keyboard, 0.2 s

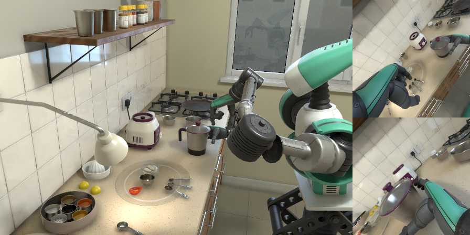R 137 647 1427, -74 21 -64, -65 0 76, 96, tips 15 -29 113, 21 120 114, 4 122 115, -12 123 111, -28 118 92. L 180 447 1113, 0 100 0, 82 0 -57, 32, tips 15 -15 125, 15 -79 126, 6 -43 74, -10 -40 66, -21 -39 60. Camera 1558, 1 36 93, 100 -2 0

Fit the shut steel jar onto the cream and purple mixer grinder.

R> a11 f2 s9 thumb 0 -2 0 index 0 2 0 middle 0 1 -1 L> x1
